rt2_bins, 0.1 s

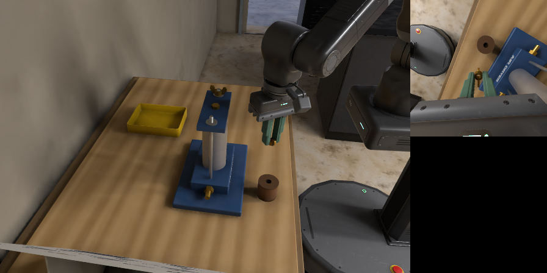R 484 297 944, 0 0 -100, 90 44 0, 16. Base. Camera 592 883 1408, 6 -78 -62, -100 -8 0

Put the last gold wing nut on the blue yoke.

0 129 131 136 128 128 143 254 128 128 128
